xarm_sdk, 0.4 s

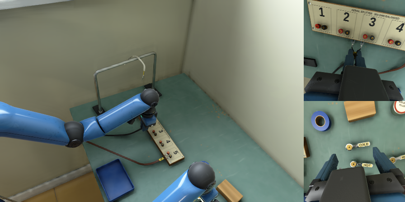R 597 -288 94, 29 -4 -96, -10 -100 1, 94. L 638 102 68, 3 15 -99, -22 -96 -16, 9. Camera 210 -399 888, 49 52 -70, 76 -64 5
right.set_servo_cartesian([596.7, -287.9, 93.6, 179.4, -17.2, -5.5])
right.set_gripper_position(850)
left.set_servo_cartesian([637.9, 102.5, 68.2, -171.0, 0.1, -12.6])
left.set_gripper_position(82)

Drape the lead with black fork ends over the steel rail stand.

right.set_servo_cartesian([596.7, -288.1, 93.5, 179.4, -17.2, -5.5])
left.set_servo_cartesian([655.5, 136.5, 151.4, -152.8, 6.7, -31.6])
left.set_gripper_position(0)
